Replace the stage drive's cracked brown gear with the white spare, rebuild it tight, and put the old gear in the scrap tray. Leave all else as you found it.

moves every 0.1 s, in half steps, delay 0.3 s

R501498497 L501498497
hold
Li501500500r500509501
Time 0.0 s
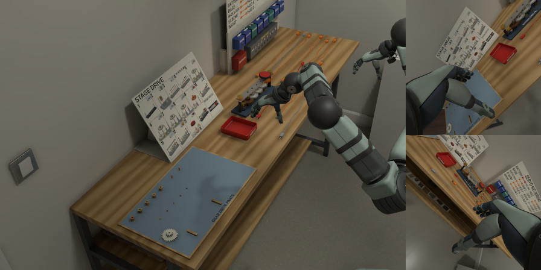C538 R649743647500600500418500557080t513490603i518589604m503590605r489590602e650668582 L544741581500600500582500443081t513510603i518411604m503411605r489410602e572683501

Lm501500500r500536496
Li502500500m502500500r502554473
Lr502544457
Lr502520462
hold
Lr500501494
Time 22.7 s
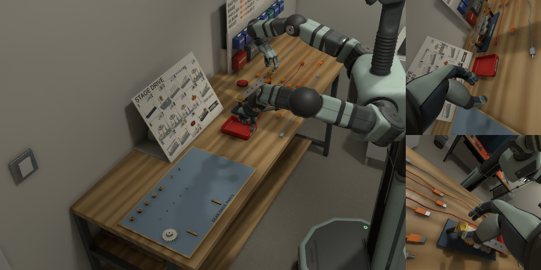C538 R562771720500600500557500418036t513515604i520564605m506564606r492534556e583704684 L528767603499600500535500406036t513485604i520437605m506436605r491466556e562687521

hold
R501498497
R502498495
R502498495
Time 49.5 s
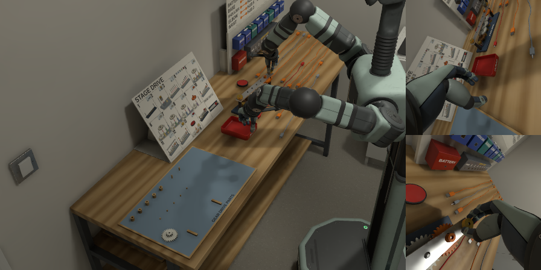C538 R562776721500600500523500597017t514523604i521554605m505553605r492535548e583675655 L528767603499600500535500406036t513485604i520437605m506436605r491466556e562687521

R504498498498396501500
R504498498498394501500
R504498498499394503500
R504498498500394500500
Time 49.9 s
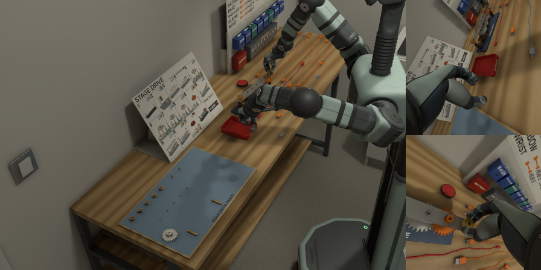C538 R562776721501600500447501585017t514524604i521554605m505553605r492536547e593669664 L528767603499600500535500406036t513485604i520437605m506436605r491466556e562687521

R503498496500394500500
R503498496500394500500
R504498498498394501500
R504498498498392501500
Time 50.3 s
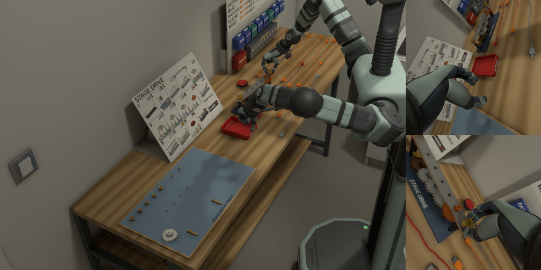C538 R562776721501600501403501523017t514524604i521554605m505554605r492536547e606672682 L528767603499600500535500406036t513485604i520437605m506436605r491466556e562687521

R503498496500394500500
R502498495500396500500
R502498495500398500500
R504498498500400500500e506588535
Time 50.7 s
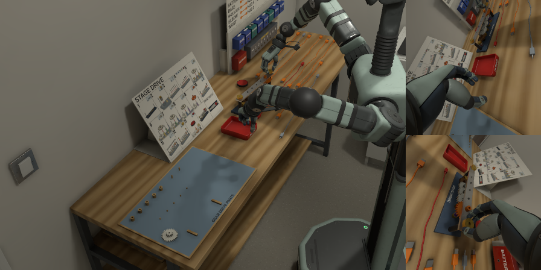C538 R562776721500600500416500446017t513524604i521554605m505554605r492536547e608684695 L528767603499600500535500406036t513485604i520437605m506436605r491466556e562688521

R505496497502402499500
R505496497500400500500
R504498498500396500500
R505498496500396500500e444516471
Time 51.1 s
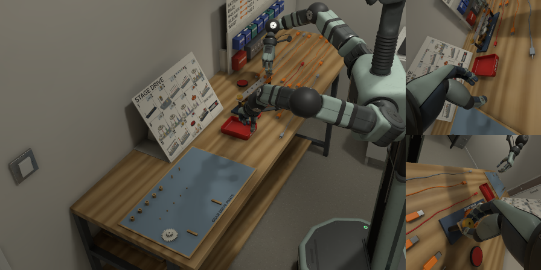C538 R561776721500600501478501403017t514524604i521554605m505553605r492536547e608702703 L528767603499600500535500406036t513485604i520437605m506436605r491466556e562687521

R505498496502396499500e437488457
R505498496501400497500t500515496i498492498m500492497r500501499e436476449
R505496496499434498500t499511497i498493498m500494498
hold
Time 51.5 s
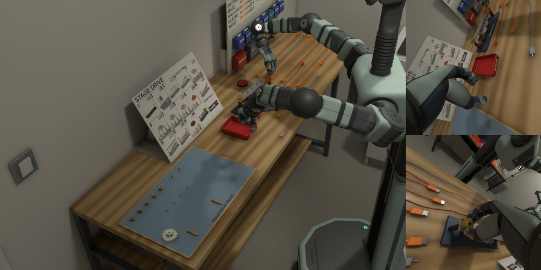C538 R562776721499600500552501414017t513524604i521554605m505554605r492536547e600711701 L528767603499600500535500406036t513485604i520437605m506436605r491466556e562687521

Rt500515496
hold
Rt501512497i499494499m500495498
R503498496t500505499i500498499m500498499
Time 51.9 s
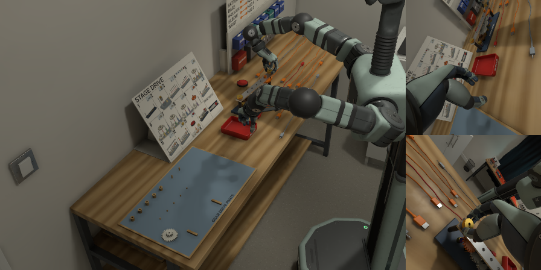C538 R562776721500600500586500449018t513523604i520554605m505553605r492536546e592707694 L528767603499600500535500406036t513485604i520437605m506436605r491466556e562687521

Rt500499500i500501500m500501500
R503498496501502502500
R503498496501508502500t500499500i500501500m500501500
R504498498500542500500t500499500i500501500m500501500
R504498498500582500500t500497500i500503500m500503500
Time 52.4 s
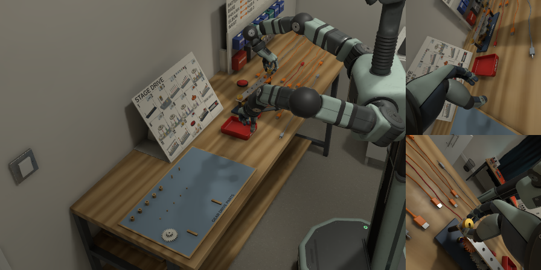C538 R562776721500600500586500448020t512522604i520555605m505554605r492537546e592707694 L528767603499600500535500406036t513485604i520437605m506436605r491466556e562687521

R504498498500602500500t500496500i500503500m500503500
R504496498500606500500t500497500
R503496496500606500500t500499500m500503500r500499502
R502496495500606500500t500501500i500501500
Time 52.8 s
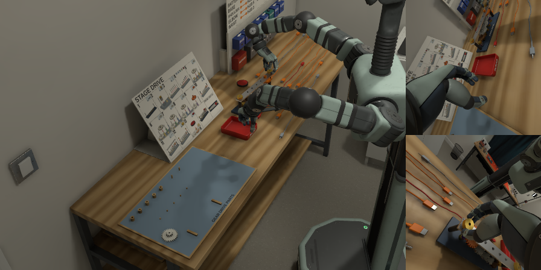C538 R562776721500600500565500424024t512520604i520556605m505556605r492537546e596706697 L528767603499600500535500406036t513485604i520437605m506436605r491466556e562687521

R502496495500606500500r500499503
R503496496500608500500i500501500r500499504e563436497
R503496496501606502500r500499505
R504498498503606501500t501500500r500499504
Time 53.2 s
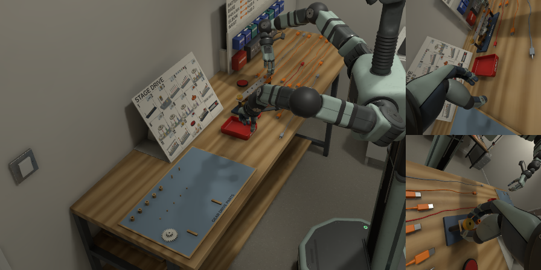C538 R562776721500600500491500400029t512518604i520559605m505560606r492536548e609699703 L528767603499600500535500406036t513485604i520437605m506436605r491466556e562687521

R502498499502606499500r500499504e521442470
R501498497500604500500e481440451
R499498498501608502500e456442439
R499498498501606502500
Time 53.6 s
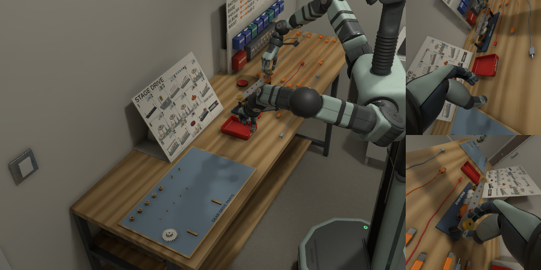C538 R562776720501600500421501438029t512518604i520560605m505560606r492534553e622685701 L528767603499600500535500406036t513485604i520437605m506436605r491466556e562687521

R501498497500608500500e445458431
R502496499500608500500
R501498497503604501500
R501498497503604501500
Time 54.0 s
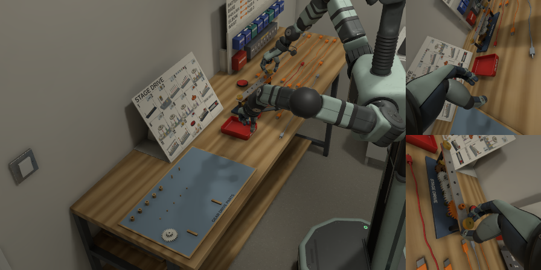C538 R562776720501600500401501513029t513518604i520560605m505560606r492534555e617673689 L528767603499600500535500406036t513485604i520437605m506436605r491466556e562688521

R499498498500604500500
R499498498500606500500
R499498498502608499500
R501498497502610499500
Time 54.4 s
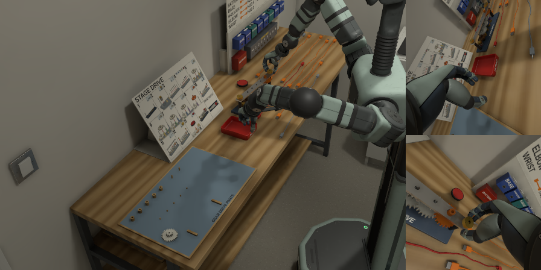C538 R562776721501600500440501580029t513518604i520560605m505560606r492534555e602667673 L528767603499600500535500406036t513485604i520437605m506436605r491466556e562687521

R501498497500610500500
R502498499501608502500
R502500499500608500500
R501500497500608500500
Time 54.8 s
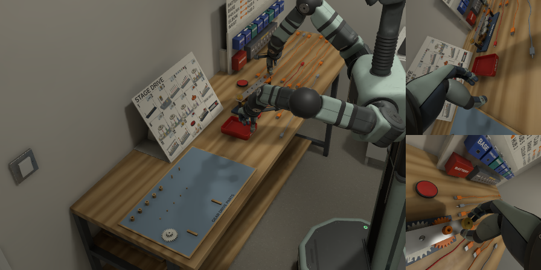C538 R562775720501600500515500599029t513518604i520560605m505560606r492534555e588673662 L528767603499600500535500406036t513485604i520437605m506436605r491466556e562687521

R501500497500606500500
R504498498500608500500
R503498496498608501500
R503500496498608501500
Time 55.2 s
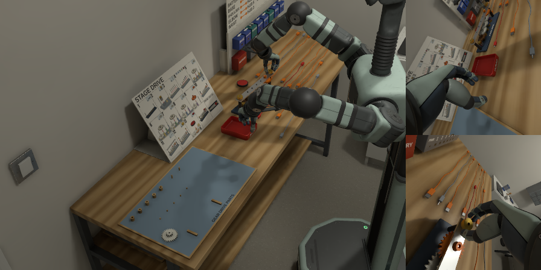C538 R562775720500600500582500558029t513518604i520560605m505560606r492534555e580684664 L528767603499600500535500406036t513485604i520437605m506436605r491466556e563687521

R503500496500606500500e499574545
R503498496500602500500
R504496498498570501500
R503496496498530501500
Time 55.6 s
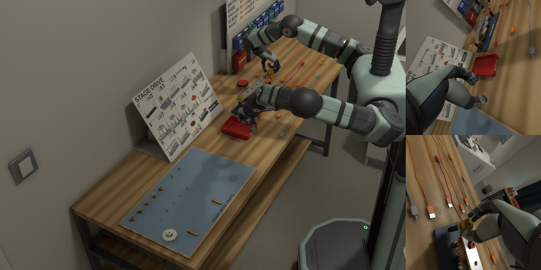C538 R562776720499600500598501481029t513518604i520560605m505560606r492534555e576701673 L528767603499600500535500406036t513485604i520437605m506436605r491466556e562687521

hold
R502498495
hold
hold
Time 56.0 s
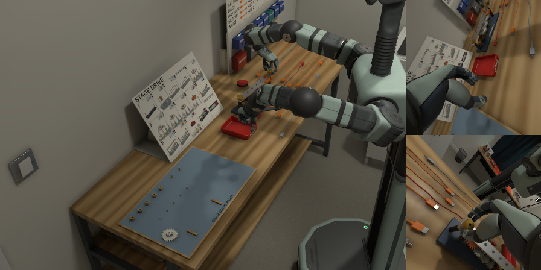C538 R562775721500600500576501435029t513518604i520560605m505560606r492534555e578709680 L528767603499600500535500406036t513485604i520437605m506436605r491466556e562687521

Rt500503500i500498500m500497500
R504498498500498500500t500505500i500495500m500495500
R503498496500496500500m501494500
Rt500502500i500495500m501494500
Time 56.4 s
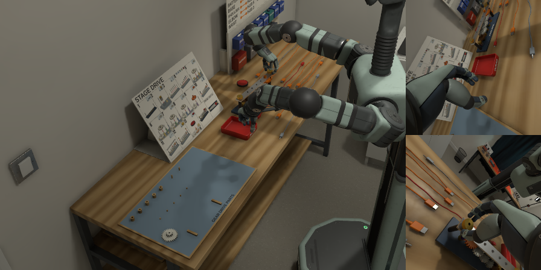C538 R561776720500600500576500435029t513518604i520560605m505560606r492534555e578709680 L528767603499600500535500406036t513485604i520437605m506436605r491466556e562687521

Rt500499500i500495500m500494500
R503496496500498500500i500495500m500500499
Rt500506499i499499499m500497498
R501498497501490502500t500515496i499496498m500494497r500500498
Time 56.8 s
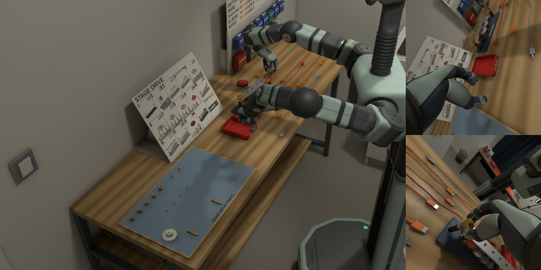C538 R561776721500600500577500436021t513521605i520555605m506555606r492534555e578709680 L528767603499600500535500406036t513485604i520437605m506436605r491466556e562687521

R503500496501454502500t501520494i498493497m499491496
R504498498500416500500t501514496i499494498m499492497r500500497
R504496498502396499500i499493498
R503496496502392499500t500514496m500493498r500500498
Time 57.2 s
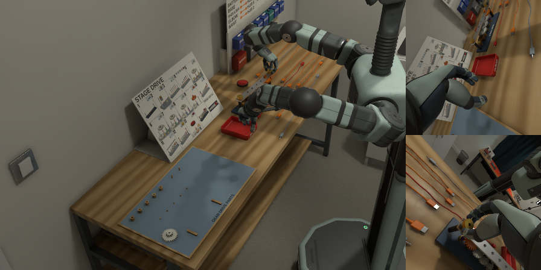C538 R561775720499600500579500439020t513522604i520554605m506554605r492534555e578708680 L528767603499600500535500406036t513485604i520437605m506436605r491466556e562687521

R504496498500392500500r500500498e511424453
R504496498500392500500t499517495i499492497m500493497r500500498
R504496498501392502500t500519494i499491497m500492497r500500498
R504496498501394502500r500500498
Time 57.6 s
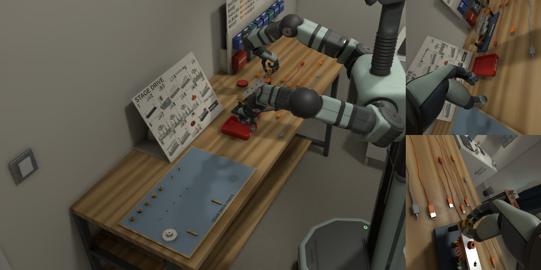C538 R561776720500600500600500504018t514522604i520554605m505553605r492534552e576696670 L528767603499600500535500406036t513485604i520437605m506436605r491466556e562687521

R504496498500394500500t499519494m500492497r500501498
R504496498502394499500
R504496498501392502500
R504498498501392502500r500501499
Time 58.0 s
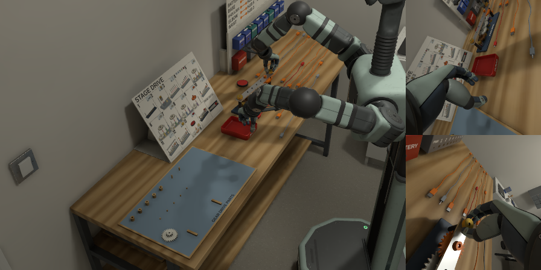C538 R562775721500600499566501575018t514523604i520553605m505553605r492534550e582680662 L528767603499600500535500406036t513485604i520437605m506436605r491466556e562687521

R504498498500394500500
R504498498500394500500
R504498498500396500500
R504498498498398501500
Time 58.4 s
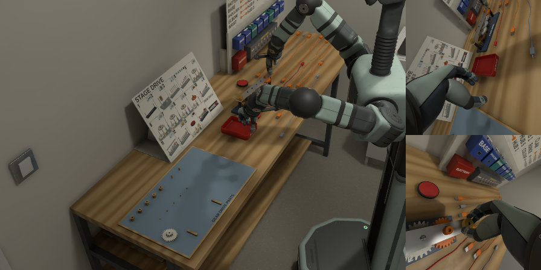C538 R561776721500600500492500600017t514523604i521554605m505553605r492535548e590671662 L528767603499600500535500406036t513485604i520437605m506436605r491466556e562687521

R504498498498396501500
R504498498500394500500
R504498498500392500500
R504498498498390501500
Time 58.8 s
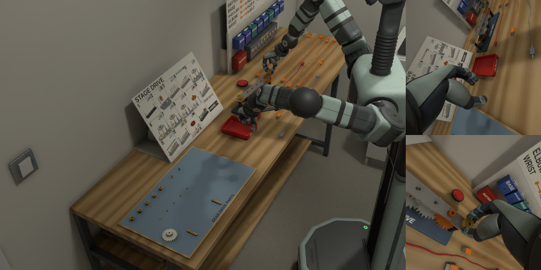C538 R562776721501600500424501565018t513524604i521554605m505554605r492535547e605668677 L528767603499600500535500406036t513485604i520437605m506436605r491466556e562687521

R504498498498392501500
R504496498500392500500
R504496498500394500500
R503498496500394500500
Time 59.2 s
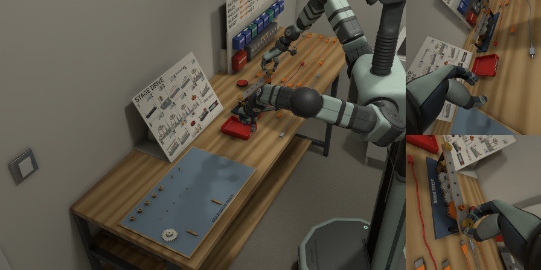C538 R562776720501600500400501491018t512523604i520554605m505554605r492535547e613675690 L528767603499600500535500406036t513485604i520437605m506436605r491466556e562687521

R503500496500394500500
R503500496500394500500
R504498498500396500500
R504496498500396500500
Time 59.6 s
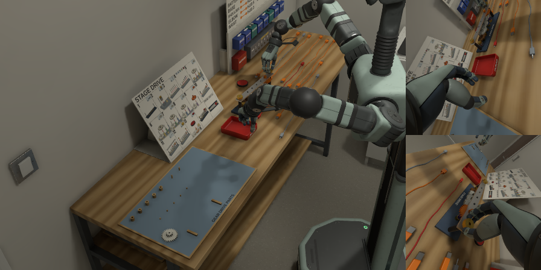C538 R562775720500600501438501421017t512523604i521554605m505554606r492535547e611690699 L528767603499600500535500406036t513485604i520437605m506436605r491466556e562687521

R505496497500394500500
R503498496502394499500t503518495i498490497m500489496r500501499e442516470
R503500496502392499500e431488453
R502498495501398497500e436480449
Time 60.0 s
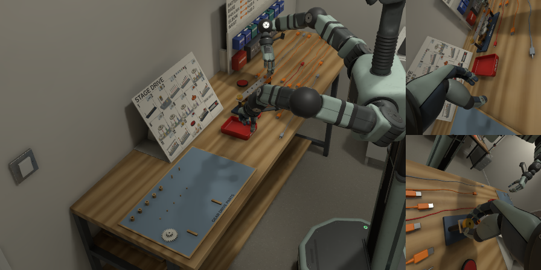C538 R562776721499600501513501401018t511524604i521554605m505554606r492535547e606708704 L528767603499600500535500406036t513485604i520437605m506436605r491466556e562687521

R505494496499434498500
R504492498500474500500e483492484
hold
hold
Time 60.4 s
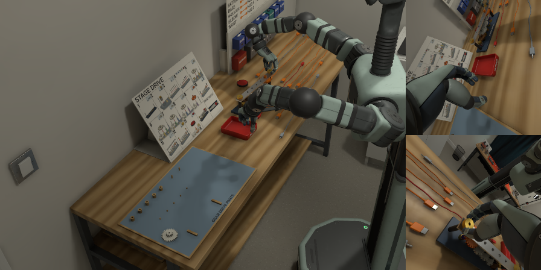C538 R562775721500600501579500439018t512523605i520553605m506553606r492536547e593707695 L528767603499600500535500406036t513485604i520437605m506436605r491466556e562687521

Rt503519493m499491496
hold
R503494496500502500500
R505480497500510500500
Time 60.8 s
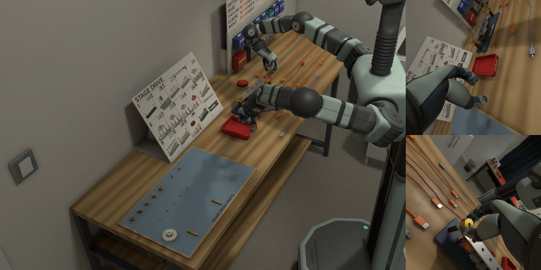C538 R562775721500600500586500449018t512523605i520553605m506553606r492536547e591706693 L528767603499600500535500406036t513485604i520437605m506436605r491466556e563687521

R506462499500524500500
R510462502500550500500
R512474503500576500500
R513484505500588500500
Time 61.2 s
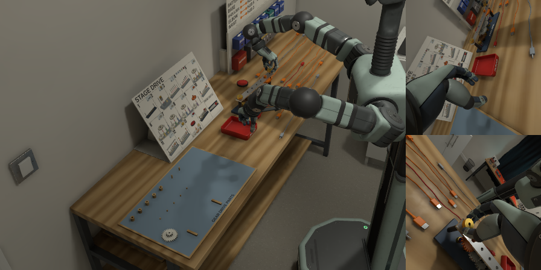C538 R562773721500600500584500446018t513523604i520553605m505553605r492536547e592705694 L528767603499600500535500406036t513485604i520437605m506436605r491466556e563687521

R512490507500592500500
R512492506500592500500
R513494505502590499500
R512494503503592501500
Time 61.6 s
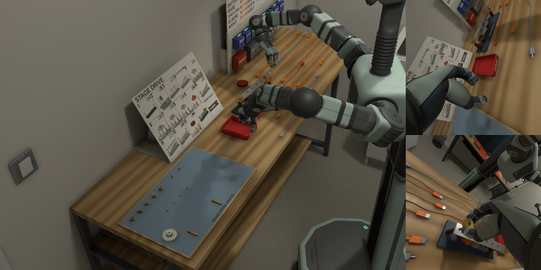C538 R564768722500600500548500412018t513523604i520553605m505553605r492536547e602701699 L528767603499600500535500406036t513485604i520437605m506436605r491466556e562687521

R512494503501592502500
R512494506500592500500
R512498507500590500500
R512500507501590502500e542452480
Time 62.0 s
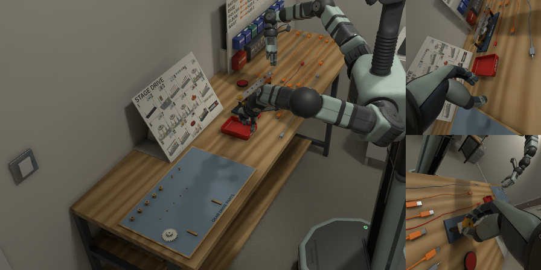C538 R566767724501600501481501402017t513523604i520553605m505553605r492536547e615693703 L528767603499600500535500406036t513485604i520437605m506436605r491466556e562688521

R512500507501592502500e516446468
R512502506500592500500e486446458
R512504506500594500500e462450449
R510510506500592500500e443460445
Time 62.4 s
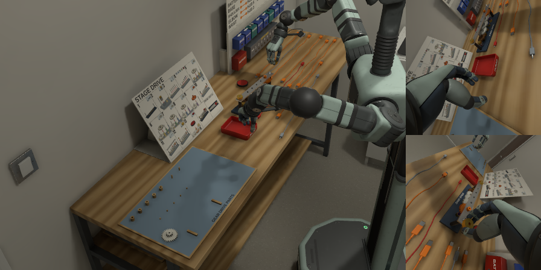C538 R568767726501600500423501436017t513523604i520553605m505553605r492536547e627682700 L528767603499600500535500406036t513485604i520437605m506436605r491466556e562688521

R510514506501592502500e434470445
R510524506503592501500
R511536508502588499500
R509558505500568500500
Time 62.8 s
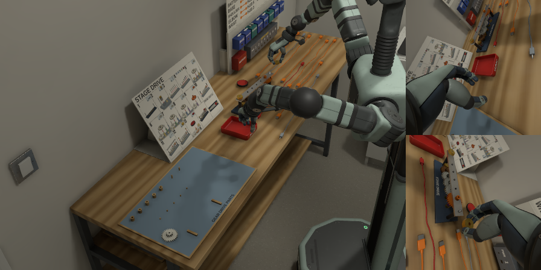C538 R570769727501600500400501501017t513523604i520553605m505553605r492536547e620671689 L528767603499600500535500406036t513485604i520437605m506436605r491466556e562688521

R505580502501542502500
R504588500500520500500
R503580501500506500500
R502562499
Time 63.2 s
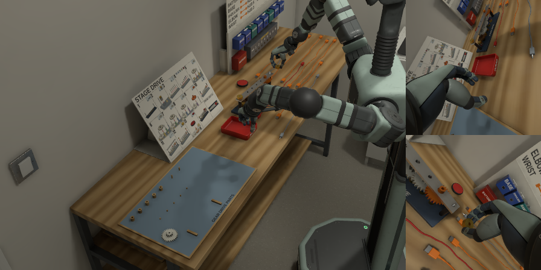C538 R572777729501600500419501558017t513523604i520553605m505553605r492536547e610670683 L528767603499600500535500406036t513485604i520437605m506436605r491466556e562687521

R503542496
R502518495
hold
R501498497
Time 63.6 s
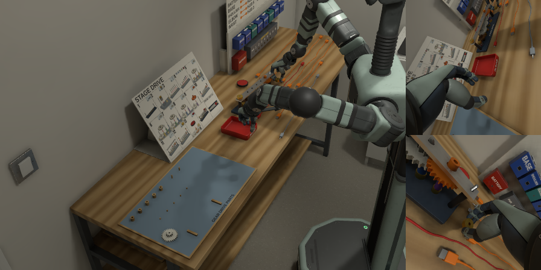C538 R572795730501600500425501566017t513523604i520553605m505553605r492536547e604682691 L528767603499600500535500406036t513485604i520437605m506436605r491466556e562687521

hold
hold
hold
hold
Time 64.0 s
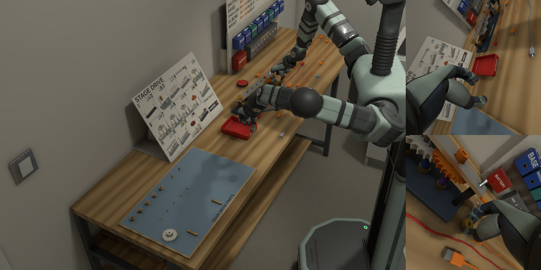C538 R572797729501600500424501566017t513523604i520553605m505553605r492536547e603684692 L528767603499600500535500406036t513485604i520437605m506436605r491466556e562687521

R499496498
hold
Rt501518494
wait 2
Rt500510497i499494498m500495498
